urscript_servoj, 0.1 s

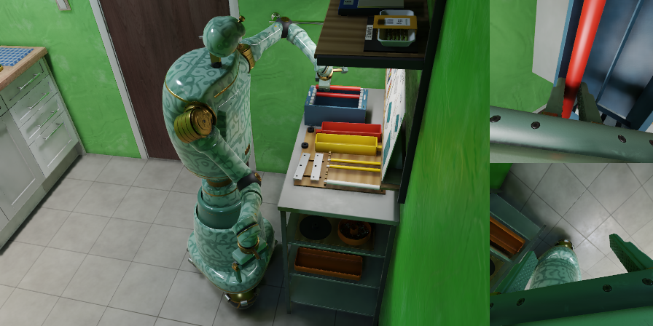R joints 37 -11 67 109 94 139 82, 322 -472 -3, 0 0 -100, -50 -86 0, 110. L joints 110 76 -117 119 105 -122 91, 385 480 157, -3 53 -85, 6 -84 -53, 20. Torso joints 323. Base. Camera 712 -1288 1255, -31 69 -65, 94 33 -10
servoj([0.6485, -0.1999, 1.1635, 1.9044, 1.6323, 2.4265, 1.4375]) # right
rq_move(0) # right
servoj([1.9112, 1.3274, -2.0470, 2.0830, 1.8319, -2.1364, 1.5874]) # left
rq_move(209) # left
set_torso([0.323])
set_base([0.000, 0.000, 0.0000])

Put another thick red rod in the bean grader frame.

servoj([1.8928, 1.3223, -2.0490, 2.0762, 1.8077, -2.1128, 1.5817]) # left
rq_move(232) # left
